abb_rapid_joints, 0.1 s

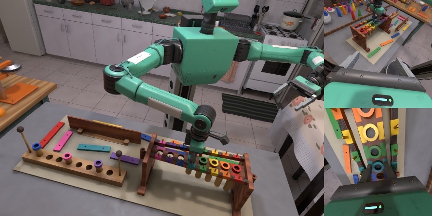R joints 92 48 -94 95 -89 87 -13, 624 -273 183, 0 0 -100, 87 -49 0, 38. L joints 99 65 -88 110 135 -58 -49, 544 187 358, 6 -81 -59, -100 -7 0, 110. Torso joints 619. Base. Camera 1070 -603 811, -75 29 -60, 29 95 10
T_ROB_R: MoveAbsJ [92.2,47.7,-93.9,95.0,-88.8,87.2,-13.4], vmax, fine, tool0;
T_ROB_R: g_MoveTo 37.8;
T_ROB_L: MoveAbsJ [98.8,64.6,-88.2,109.7,135.0,-57.8,-49.2], vmax, fine, tool0;
T_ROB_L: g_MoveTo 110.0;
Set_torso [619.2];
Set_base [0.0,0.0,0.0];

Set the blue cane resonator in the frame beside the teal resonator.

T_ROB_R: MoveAbsJ [92.9,47.7,-93.5,95.0,-88.2,88.2,-13.4], vmax, fine, tool0;
Set_base [0.0,0.1,0.0];
